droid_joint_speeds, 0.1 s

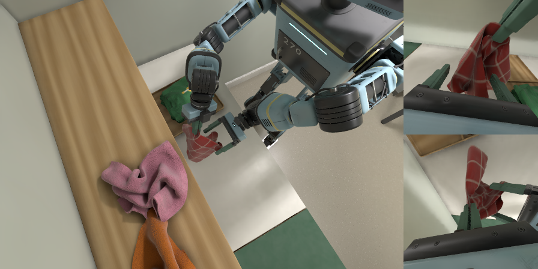R joints 88 6 -46 78 -133 98 145, 617 -16 280, 34 24 -91, -94 13 -32, 3. L joints 134 1 -145 110 -164 67 138, 579 36 205, 91 -16 -38, -22 -97 -10, 93. Torso joints 455. Base. Camera 787 229 1044, -22 -27 -94, -79 62 0

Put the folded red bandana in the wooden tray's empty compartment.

[0.00, 0.00, 0.00, 0.00, 0.00, 0.00, 0.00, 0.99, 0.00, 0.00, 0.00, 0.00, 0.00, 0.00, 0.00, 0.21, 0.000, 0.000, 0.000, 0.00]
